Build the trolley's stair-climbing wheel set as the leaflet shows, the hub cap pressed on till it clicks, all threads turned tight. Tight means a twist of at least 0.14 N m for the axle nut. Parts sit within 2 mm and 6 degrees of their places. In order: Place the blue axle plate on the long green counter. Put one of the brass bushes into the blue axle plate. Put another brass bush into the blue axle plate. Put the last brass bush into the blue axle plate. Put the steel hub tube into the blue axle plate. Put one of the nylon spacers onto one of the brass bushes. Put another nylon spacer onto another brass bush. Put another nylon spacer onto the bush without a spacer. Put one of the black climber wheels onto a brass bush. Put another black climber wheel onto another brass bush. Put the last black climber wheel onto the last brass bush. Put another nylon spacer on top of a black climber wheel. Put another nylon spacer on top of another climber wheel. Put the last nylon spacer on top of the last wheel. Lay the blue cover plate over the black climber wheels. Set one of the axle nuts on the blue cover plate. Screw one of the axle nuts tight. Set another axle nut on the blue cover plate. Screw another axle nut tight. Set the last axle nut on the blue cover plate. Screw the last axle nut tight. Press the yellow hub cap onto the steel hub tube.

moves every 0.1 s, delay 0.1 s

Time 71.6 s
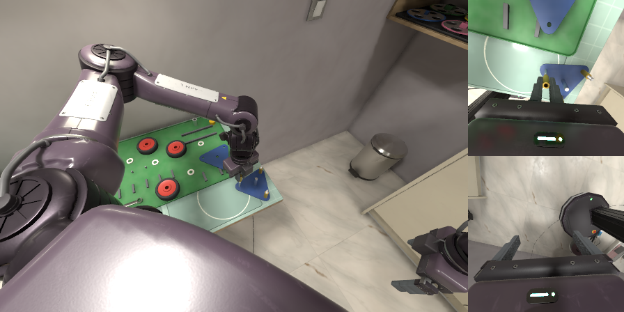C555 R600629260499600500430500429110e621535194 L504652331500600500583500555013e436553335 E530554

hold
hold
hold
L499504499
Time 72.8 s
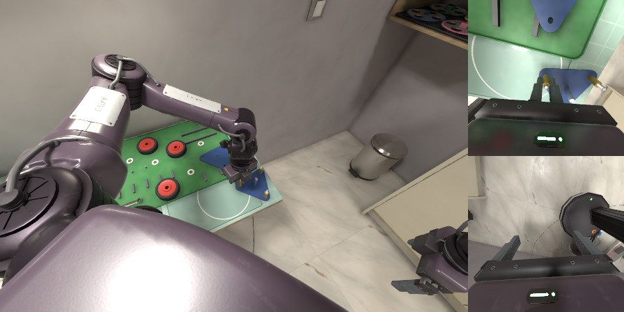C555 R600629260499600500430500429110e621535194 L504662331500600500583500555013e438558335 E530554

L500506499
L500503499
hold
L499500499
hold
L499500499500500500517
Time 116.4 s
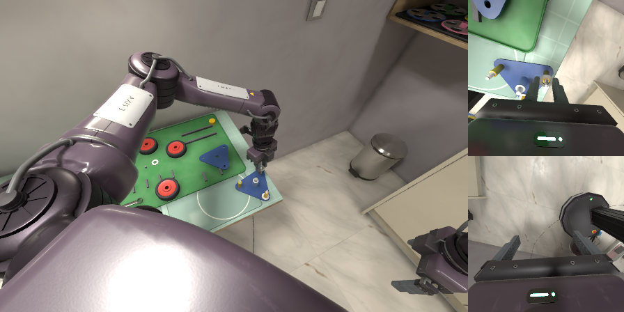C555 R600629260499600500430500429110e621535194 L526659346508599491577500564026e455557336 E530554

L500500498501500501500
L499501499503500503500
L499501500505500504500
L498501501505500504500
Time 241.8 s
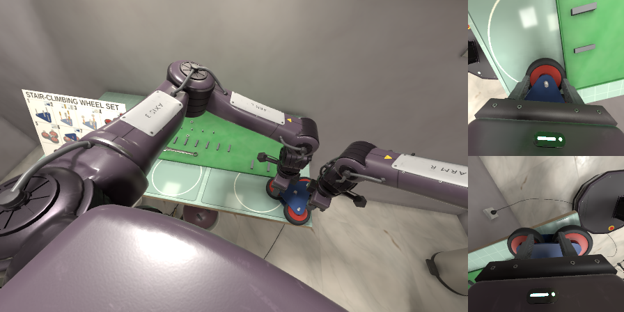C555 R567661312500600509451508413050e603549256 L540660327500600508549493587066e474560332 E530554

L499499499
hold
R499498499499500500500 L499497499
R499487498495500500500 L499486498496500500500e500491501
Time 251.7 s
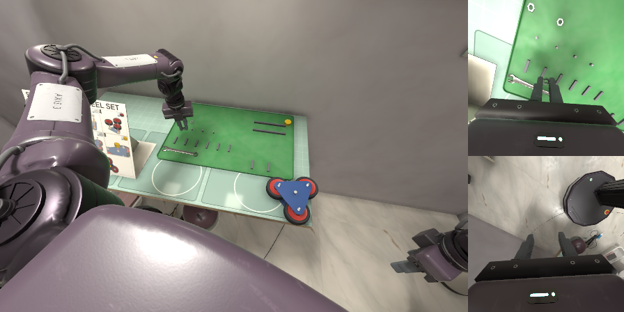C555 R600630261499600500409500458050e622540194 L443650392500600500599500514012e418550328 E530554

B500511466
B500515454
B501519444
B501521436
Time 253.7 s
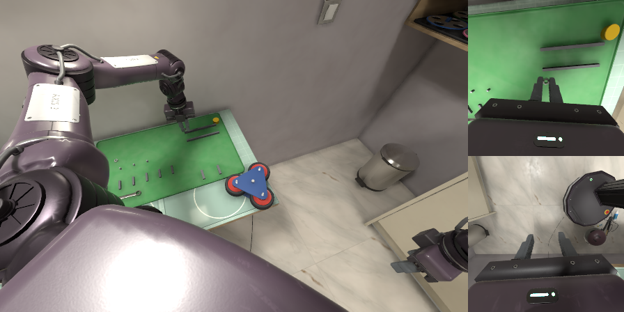C555 R601629261500600500409500458050e622540193 L447650389500600500598500520012e418550328 E530554

L537496465500477500500
L539496463500472500500
L540497462500469500500
L539497463499467500500e508500504
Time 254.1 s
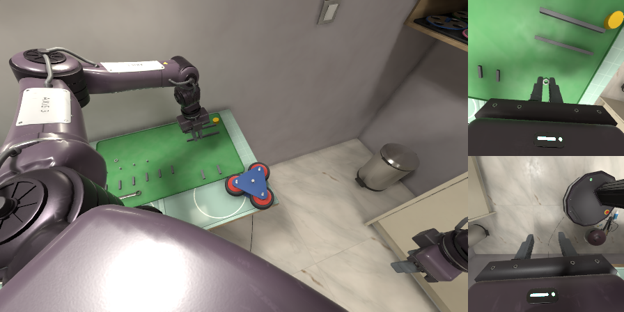C555 R600630261499600500409500458050e622540194 L463649375500600501584500555012e414551326 E530554

L539497463499466500500
L539497464500466500500
L539497464500465499500
L538497464500464499500
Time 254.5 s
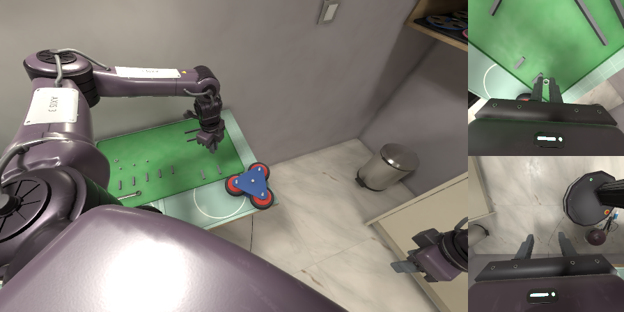C555 R600630261499600500409500458050e622540194 L481648359500600501545500589012e417552328 E530554

L538497464499464500500
L539497463499465500500e531499512
L539497463500466500500e535493512
L539497464500467500500e538490511
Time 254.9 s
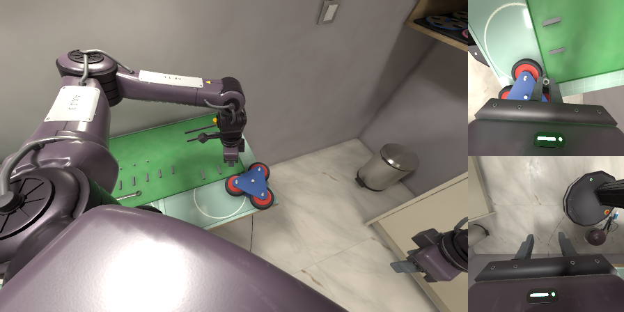C555 R600630261499600500409500458050e622540194 L498647343500600500493500600012e427554332 E530554

L538497463499468500500e540494509
Re500500503 L539496463500471499500e543494506
L537499465500475499500e543497503
L529505472500480500500
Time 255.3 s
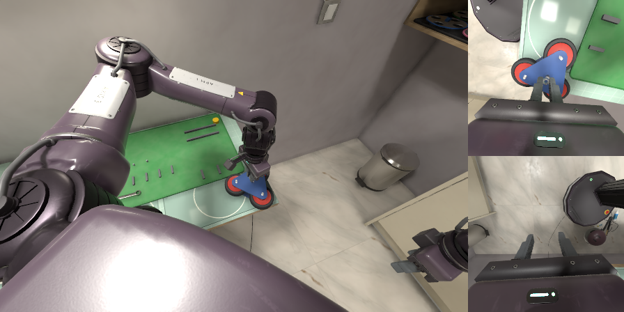C555 R600629261499600500409500458050e622540194 L515645326500600501449500586012e445550336 E530554

L521510479499486500500
L510513489499493499500
L502514497500498499500
L498512500
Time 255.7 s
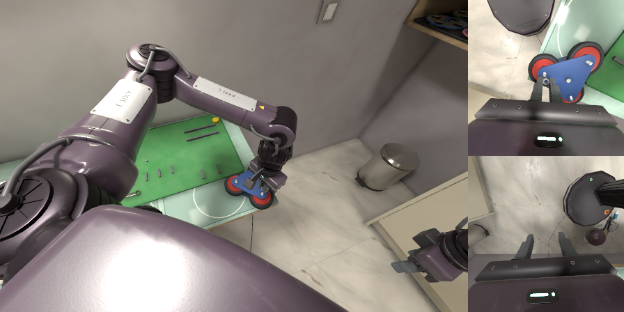C555 R600629261499600500409500458050e621540194 L523650319500600500435500576012e457553336 E530554

L498509500
L499505499
hold
L499499500
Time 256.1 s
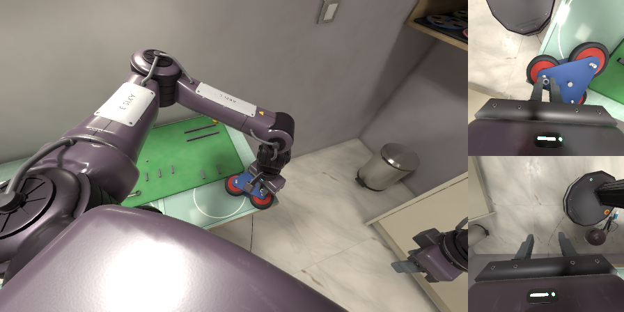C555 R600629261499600500409500458050e622540194 L523654319500600500435500576012e457556336 E530554

hold
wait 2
L498500500
L497500500
hold
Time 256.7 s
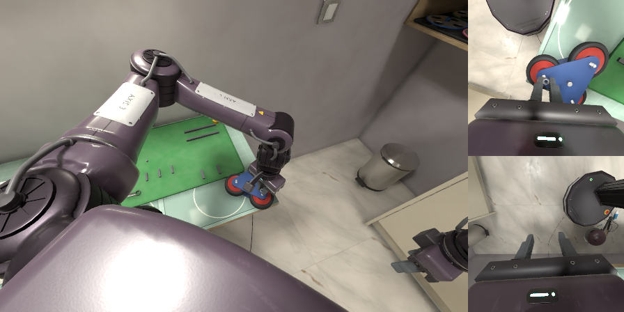C555 R600629261499600500409500458050e622540194 L523654319500600500435500576012e457556336 E530554

hold
L499499500
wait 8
L501502497
L502504496
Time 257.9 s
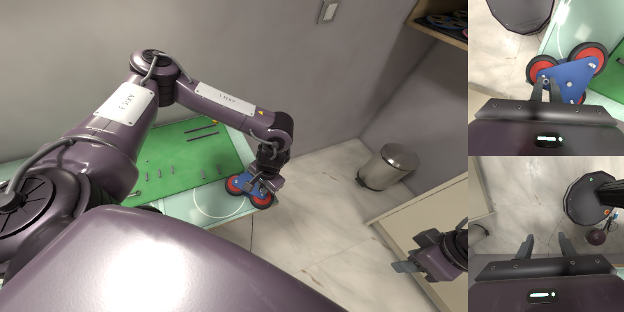C555 R600629261499600500409500458050e622540194 L523654319500600500435500576012e457556336 E530554

L501504497
L500504498
L499504499
L499504500
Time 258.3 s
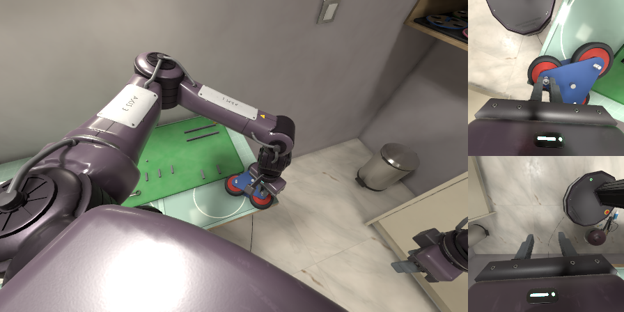C555 R600629261499600500409500458050e622540194 L524656318500600500435500576012e458557336 E530554

L498503500
hold
hold
L499501499
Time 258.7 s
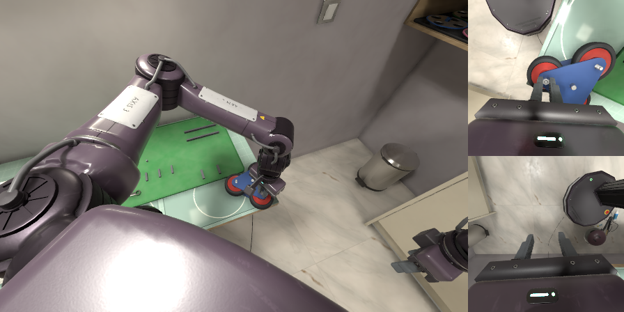C555 R600629261499600500409500458050e622540194 L524657318500600500435500576012e458558336 E530554

L499502499500504500500
L499502499500524500500e505493500
L499502499500546500500
L499502499500555500500
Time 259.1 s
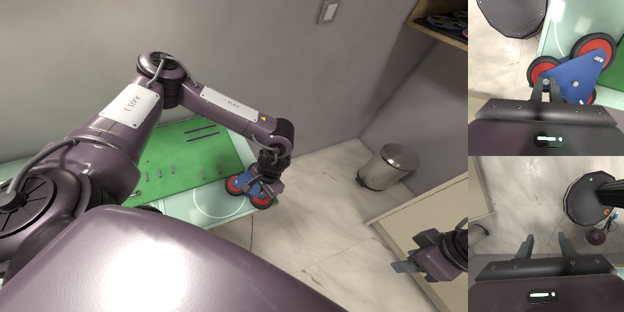C555 R600630262499600501409500458050e622540194 L524658318500600500456500590012e460557336 E530554

L499502499500557500500e509488499
L498502499500557500500
L498502499500557500500
L498502499500557500500e510486498
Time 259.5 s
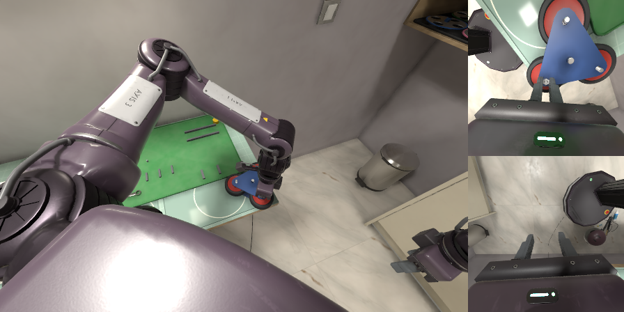C555 R600630262499600500409500458050e622540194 L524658318500600500540500592012e462551336 E530554

L498502499500557500500
L498502500500557500500
L498502500500557500500e504495499
L498502500500557500500e501500500
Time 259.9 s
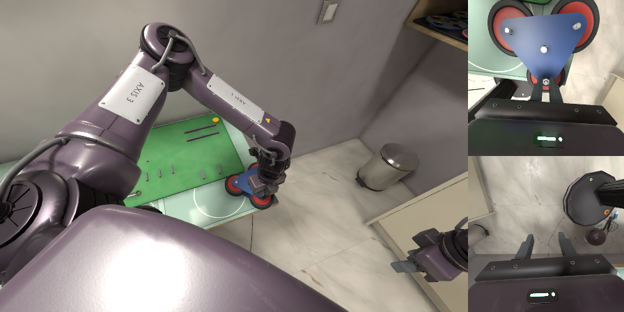C555 R600630262499600501409500458050e622540194 L524658318500600500596500528012e466545335 E530554

L498502500500558499500e500500500
L498502500500558499500e500502500
L498502500500557500500e502501500
L498502500500557500500e502503500
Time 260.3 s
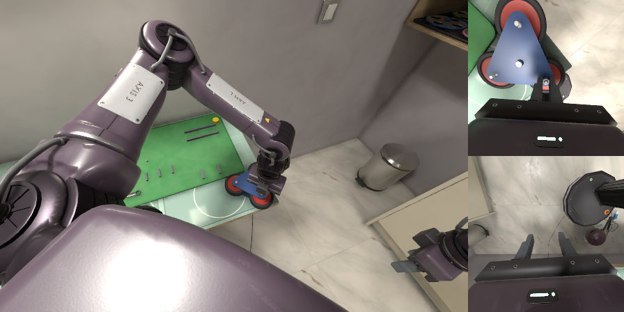C555 R600629262499600500409500458050e622540194 L524658318500600500583500444012e466544335 E530554

L499502500500557500500e502503500
L499502500500557500500e501502500
L499502500500557499500e500503500
L499502500500557499500e501500500
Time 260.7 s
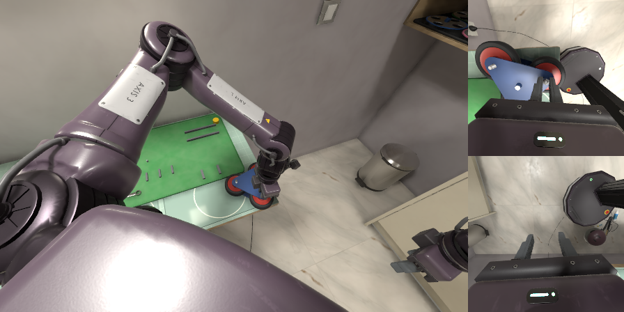C555 R600630262499600501409500458050e622540194 L524658318500600500511500401012e466544335 E530554

L499502500500557500500
L499502500500557500500
L499502500500557500500e503496499
L499502500500557500500
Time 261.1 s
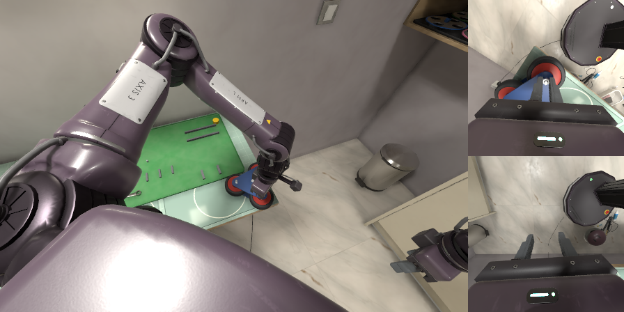C555 R600630262499600500409500458050e622540194 L524658319500600500431500428012e468542334 E530554

L499502500500553500510
L499502500500533500509
L499502499500512500500
hold
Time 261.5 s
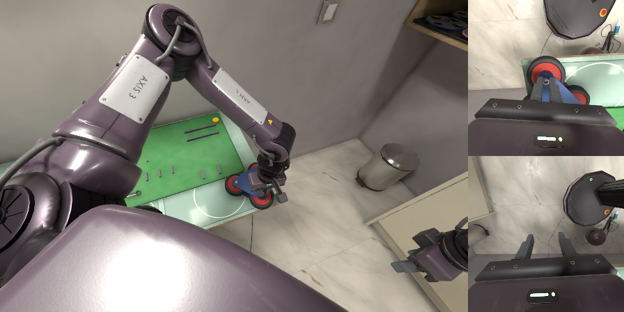C555 R600629262499600501409500458050e622540194 L524658319500600500402500481013e470538333 E530554

hold
L499499500
L499499499500496499500
L499499499500476499500
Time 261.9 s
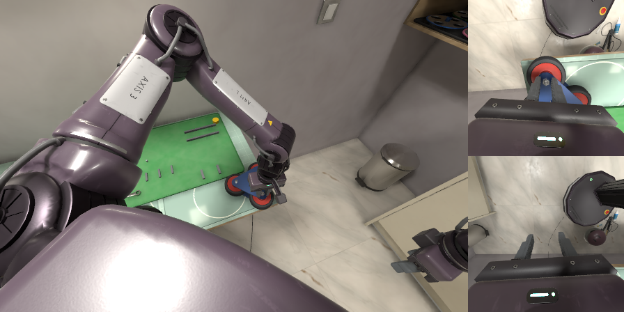C555 R600629261499600500409500458050e622540194 L524658318500600500402500481021e470538333 E530554

L498499500500454500500
L498499500500445500500
L499500500500444500500
L499500499500444500500
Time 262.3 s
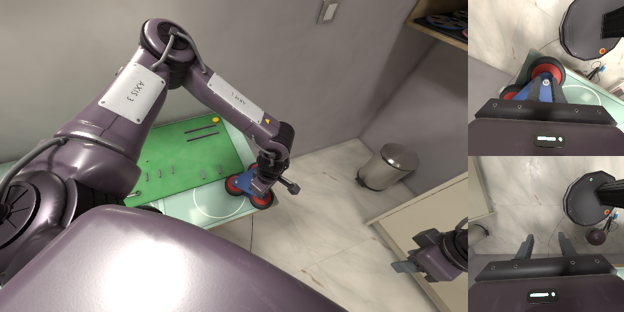C555 R600629261499600500409500458050e622540194 L524658318500600500436500423021e466543334 E530554

L499500499500444500500
L499500499500444500500
L499499500500443500500e496512501
L498499500500443500500
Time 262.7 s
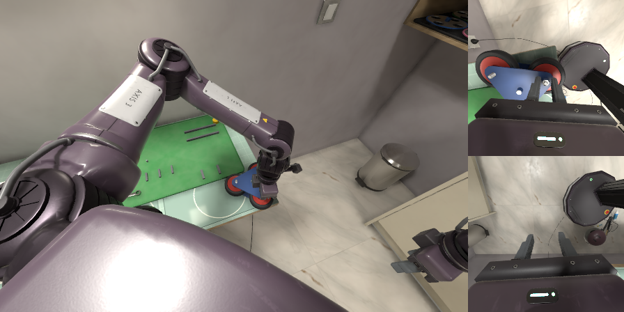C555 R600629261499600500409500458050e622540194 L524658318500600500518500402021e462551336 E530554

L499500500500444500500
L499500499500444500500
L499499500500444500500
L499500499500444500500e498512499
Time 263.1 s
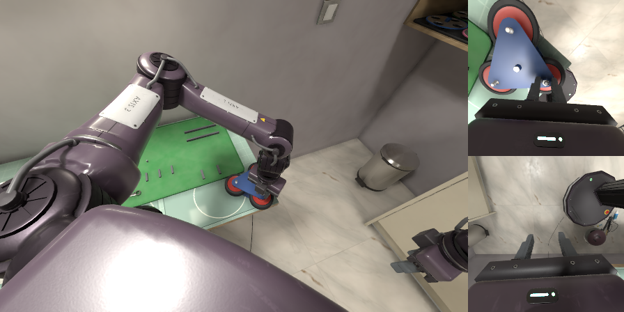C555 R600630261499600500409500458050e622540194 L524658318500600500587500450021e459557336 E530554

L499500499500443500500
L498499500500444500500
L498499500500444500500e499507499
L499500499500444500500e503499500
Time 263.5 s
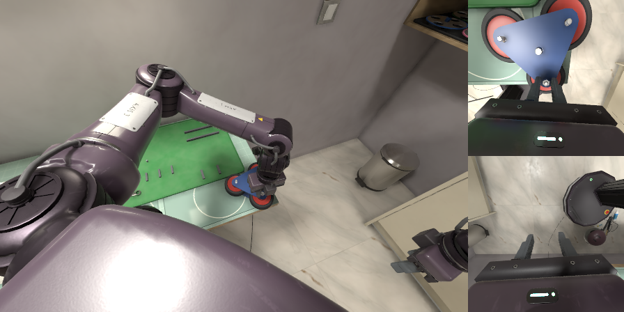C555 R600630261499600500409500458050e622540194 L524658318500600500594500535021e457563336 E530554

L499500499500444500500
L499499500500443500500e501499500
L499500500500443500500
L499499499500444500500e503498500
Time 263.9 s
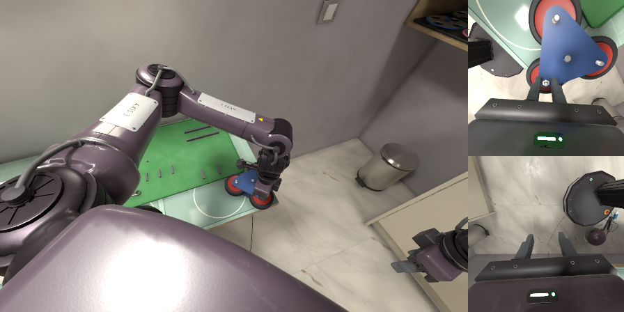C555 R600630261499600501409500458050e622540194 L524658318500600500533500594021e457563335 E530554

L498500499500444500500e503498500
L499499500500444500500e499502500
L499500500499448500479e501500500
L499500500500468500500
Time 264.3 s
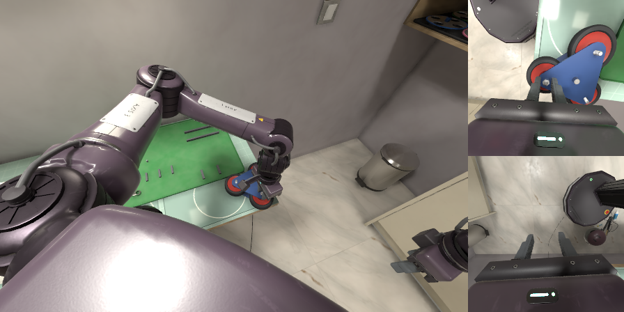C555 R600630261499600500409500458050e622540194 L524658318500600500450500587021e457563335 E530554

L499499499500489500500
hold
hold
hold
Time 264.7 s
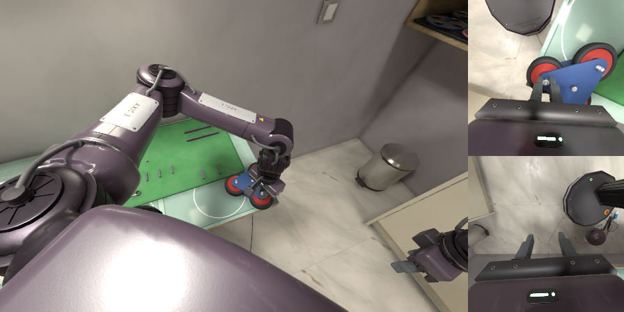C555 R600630261499600500409500458050e622540194 L524658318500600500435500576012e457563335 E530554

L499499500500504500500
L499500500500524500500e503492501
L499500500500546499500
L499500500500555500500
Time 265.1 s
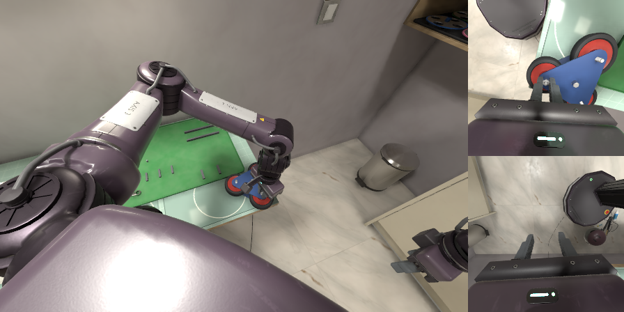C555 R600630261499600501409500458050e622540194 L524659318500600500457500590012e458561336 E530554

L499500500500556500500e508488500
L499500500500556499500
L499500500501556499500
L499500500501557500500e509485500
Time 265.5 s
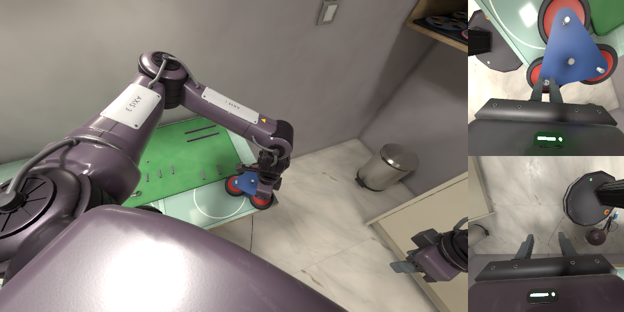C555 R600630262499600500409500458050e622540194 L524659318500600500541500591012e460557336 E530554

L499500500500557500500
L499500500500556500500
L499500500500556499500e509484498
L499500500500556499500
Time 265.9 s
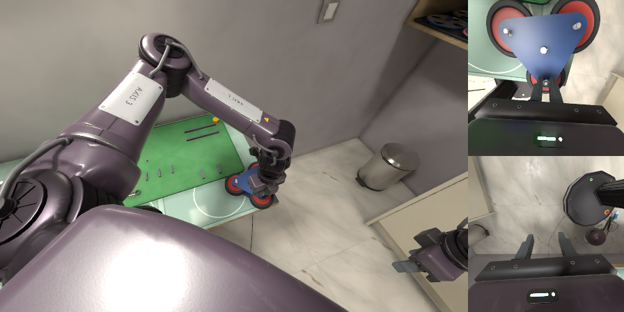C555 R600629262499600501409500458050e622540194 L524658318500600500596500528012e463549336 E530554

L499500500501557500500
L499500500500557500500e504497499
L499500500500556500500e498503501
L499500500500556499500e500501500
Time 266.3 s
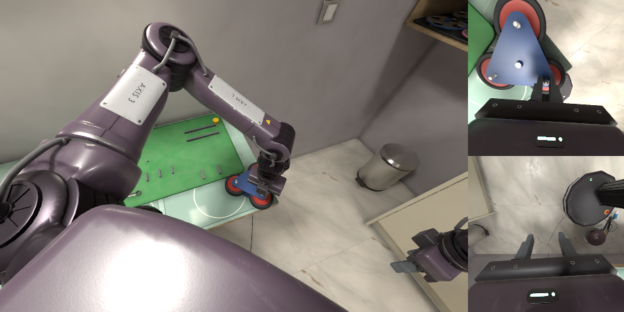C555 R600630262499600500409500458050e622540194 L524659318499600500583500444012e467545335 E530554

L499500500500556499500e500500500
L499500500500556499500e500500500
L499500500500557500500e498502501
L499500500500557500500e501503500
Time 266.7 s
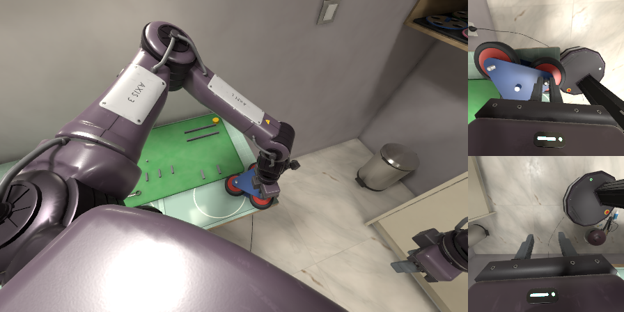C555 R600630262499600501409500458050e622540194 L524659318500600500511500401012e466545335 E530554

L499500500500556500500e501500500
L499500500500556499500e500502500
L499500500500557500500e501500500
L499500500500557500500e501502500
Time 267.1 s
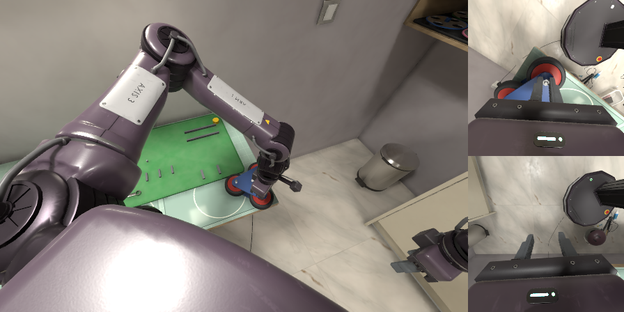C555 R600630262499600501409500458050e622540194 L524659318500600500431500428012e466545335 E530554

L499500500500552500500
L499500500500532500500
L499500499500511500500
hold
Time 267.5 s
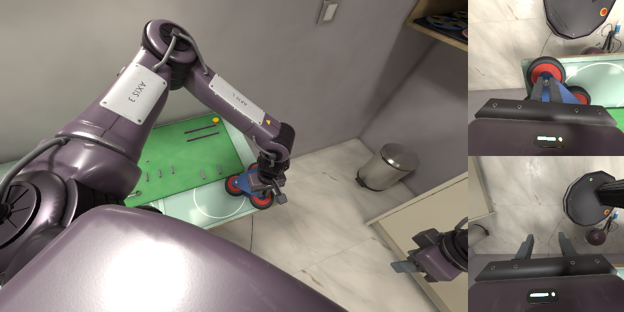C555 R600630262499600500409500458050e622540194 L524659318500600500402500481012e467544335 E530554

hold
L499500500500500500510
L499500500500500500509
hold
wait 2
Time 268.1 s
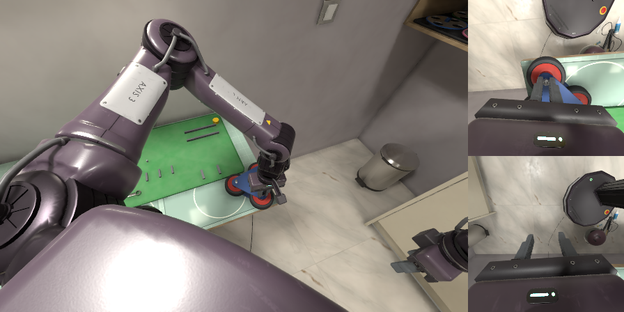C555 R600630262499600501409500458050e622540194 L524659318500600500402500482012e467544334 E530554

hold
L498499499500487499500
L498499499500463499500
L499499499500448500500
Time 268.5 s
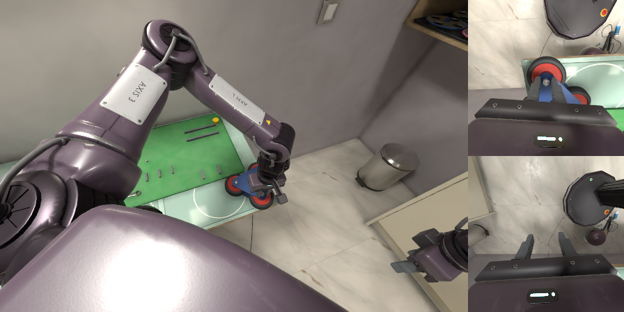C555 R600630261499600500409500458050e621540194 L524659318500600500403500474021e466544335 E530554

L499500499500445500500
L499500500500444500500
L499499500500443500500
L498499500500443500500
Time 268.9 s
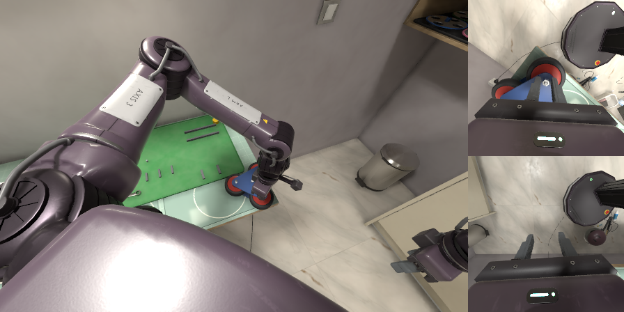C555 R600630261499600500409500458050e622540194 L524659318500600500454500411021e463551336 E530554

L498500499500444500500
L499500500500444500500
L499500500500444500500e498511499
L499500500500443500500
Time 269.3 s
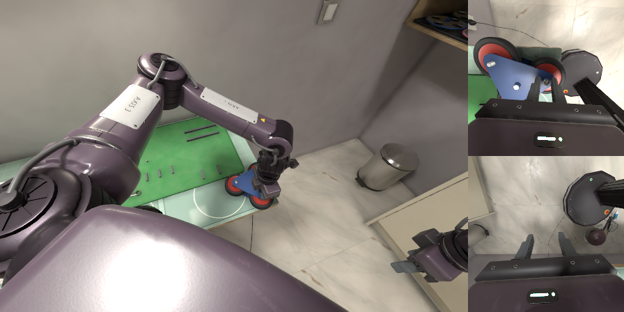C555 R600630261499600500409500458050e622540194 L524659318500600500539500408021e459558336 E530554

L499499499500444500500
L499499499500444500500
L498500500500444500500e500502500
L498500500500443500500e503499500
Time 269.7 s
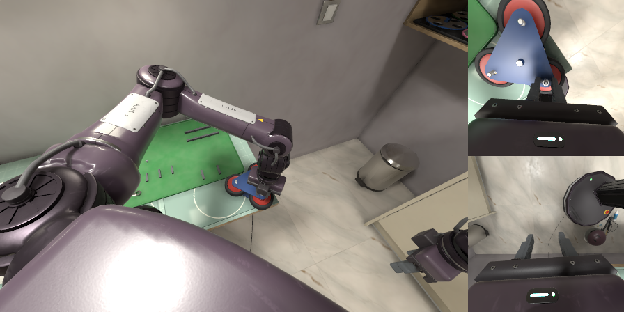C555 R600630261499600500409500458050e622540194 L524659318500600500596500470021e457564335 E530554

L500499499500443500500e502500500
L499499499500444500500e502499500
L499499500500444500500
L499500499500444500500e502499500
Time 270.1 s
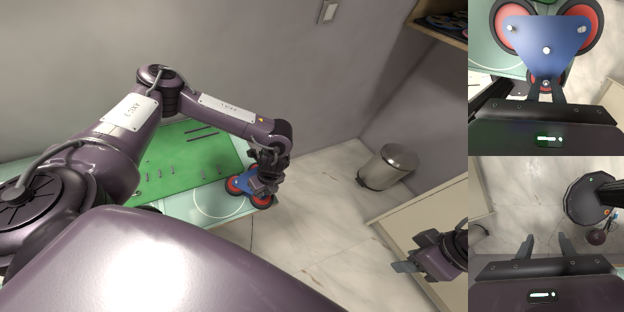C555 R600630261499600501409500458050e622540194 L524659318500600500584500554021e457563336 E530554

L498500499500443500500
L499499500500443500500e502499500
L499500500500444500500e502499500
L499499500500444500500e502499500
